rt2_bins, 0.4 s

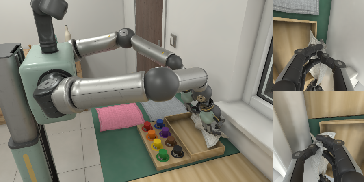R 724 -234 109, 43 0 -90, -90 0 -43, 0, tips 0 -3 142, 23 2 143, 0 14 148, -23 1 144. L 719 -65 116, 44 -1 -90, 90 -1 44, 0, tips 0 5 142, 23 2 143, 0 -13 148, -23 1 143. Base. Camera 175 -890 721, 23 86 -46, 96 -27 -2

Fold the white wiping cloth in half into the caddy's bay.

0 128 128 135 126 130 128 255 128 128 128 128 128 128 128 128 128 128 128 128 128 128 129 128 130 128 255 128 128 128 128 128 128 128 128 128 128 128 128 128 128 128
